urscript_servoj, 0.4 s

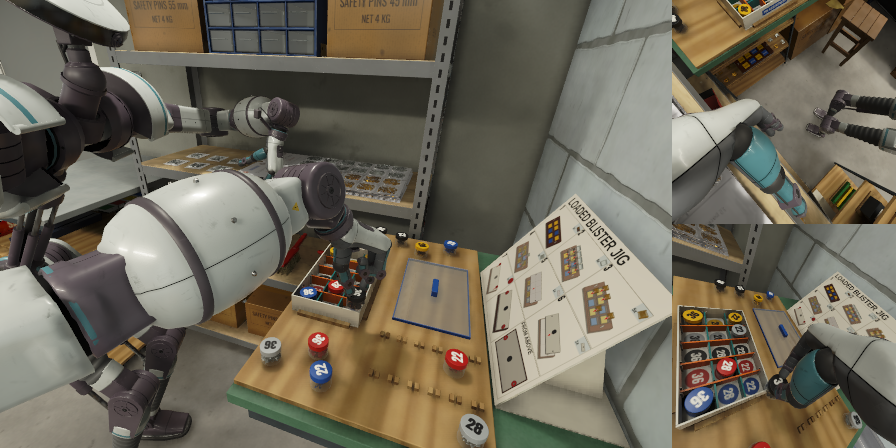R joints 105 63 -75 116 68 -61 32, 712 -219 967, -1 4 -100, 91 42 1, 4, tips 21 40 153, 24 73 155, 9 55 82. L joints 57 77 -22 130 105 -104 20, 383 348 984, -73 14 -67, -51 53 68, 119, tips 21 14 152, 30 -130 154, 6 -130 154. Torso joints 409. Base. Camera 645 -735 1352, 3 90 -44, 100 -2 4
servoj([1.8285, 1.0965, -1.3106, 2.0288, 1.1858, -1.0630, 0.5588]) # right
rq_move(247) # right
set_thumb([0.021, 0.040, 0.153]) # right
set_index([0.024, 0.073, 0.155]) # right
set_middle([0.009, 0.055, 0.082]) # right
servoj([0.9901, 1.3462, -0.3895, 2.2652, 1.8385, -1.8115, 0.3412]) # left
rq_move(0) # left
set_thumb([0.021, 0.014, 0.152]) # left
set_index([0.030, -0.130, 0.154]) # left
set_middle([0.006, -0.130, 0.154]) # left
set_torso([0.409])
set_base([0.000, 0.000, 0.0000])

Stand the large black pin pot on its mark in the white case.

servoj([1.8337, 0.9706, -1.3230, 2.1474, 1.0555, -1.1770, 0.7950]) # right
rq_move(255) # right
set_thumb([0.022, 0.048, 0.151]) # right
set_index([0.025, 0.065, 0.153]) # right
set_middle([0.009, 0.056, 0.081]) # right
servoj([0.9885, 1.3480, -0.3887, 2.2650, 1.8388, -1.8092, 0.3396]) # left
set_base([0.000, 0.000, -0.0001])
